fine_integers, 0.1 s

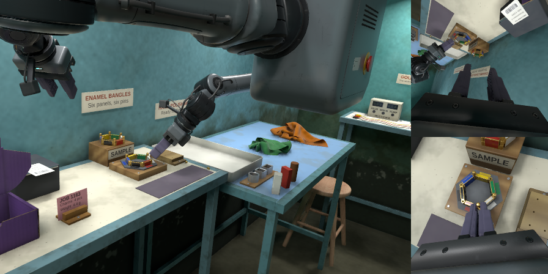R 459 -29 64, 54 31 -79, 50 -87 0, 7. L 449 304 289, 37 -63 -68, 86 50 0, 34. Base. Camera -237 770 436, 52 -81 -28, -82 -56 9
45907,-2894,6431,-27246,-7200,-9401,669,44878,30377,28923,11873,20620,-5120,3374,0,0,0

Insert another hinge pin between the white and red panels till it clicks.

45908,-2894,5831,-27245,-7204,-9395,32,44882,30372,28928,11873,20619,-5121,3374,-10,14,0
